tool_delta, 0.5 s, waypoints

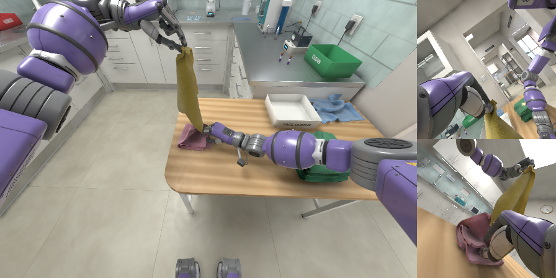R -15 476 385, -63 70 35, -61 -72 33, 9, tips 15 30 124, 16 63 125, 6 44 74, -10 40 66. L -76 138 433, 69 72 -6, -72 70 6, 0, tips 18 -41 123, 16 -57 125, 6 -45 63, -11 -43 56. Base. Head 0 52. Camera 1309, 0 78 62, 100 0 0

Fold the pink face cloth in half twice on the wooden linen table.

R500500500500500500501t500500500i500500500m500500500r500500500 L500500500t500485494i503518493m500501500r500500500 B500500500
